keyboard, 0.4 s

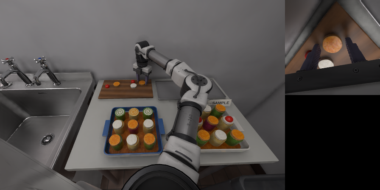R -1 474 609, 0 100 0, 83 0 -56, 56. Base. Head 22 45. Camera 509, 0 71 71, 100 0 0

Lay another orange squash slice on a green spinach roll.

> f9 x6
